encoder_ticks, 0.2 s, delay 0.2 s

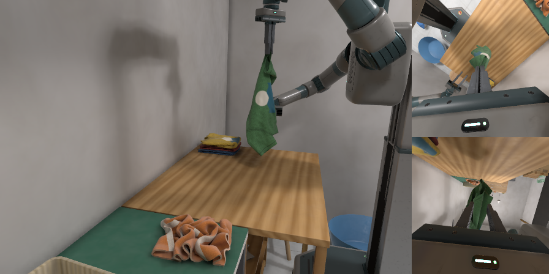R joints 34 64 -62 104 -27 50 -105, 472 -185 962, 0 98 -17, -100 1 1, 40. L joints 140 19 -112 108 -45 76 33, 462 37 1293, -1 0 -100, 65 76 -1, 2. Torso joints 782. Base. Camera 318 1413 1254, 28 -93 -24, -96 -29 1
2432,2774,1338,3228,1744,2619,857,40,3645,2270,773,3281,1540,2918,2427,2,782,0,0,2048

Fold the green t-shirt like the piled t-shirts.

2432,2774,1338,3228,1744,2619,856,40,3645,2270,773,3281,1540,2918,2427,0,782,0,0,2048
